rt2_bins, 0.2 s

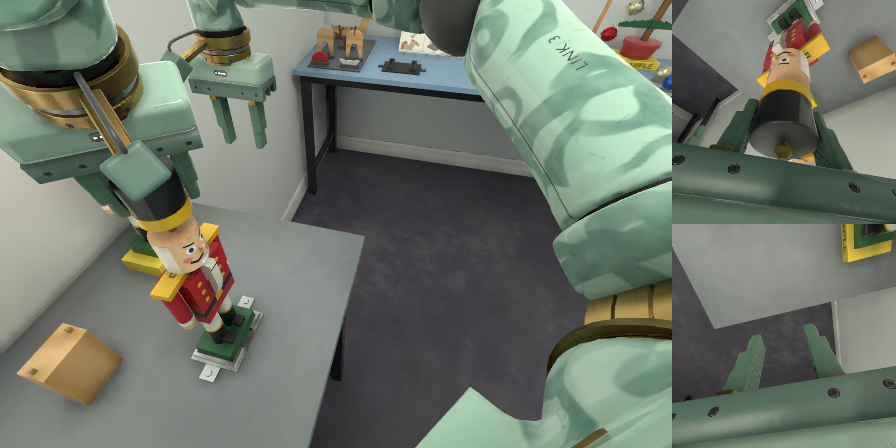R 631 -220 228, -1 1 -100, 81 59 0, 44. L 479 -61 296, 31 -6 -95, 22 98 1, 54. Base. Camera 184 -50 501, 54 -43 -72, -62 -78 0

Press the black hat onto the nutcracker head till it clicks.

0 128 128 128 128 128 128 154 128 128 126 128 128 128 153 128 128 128
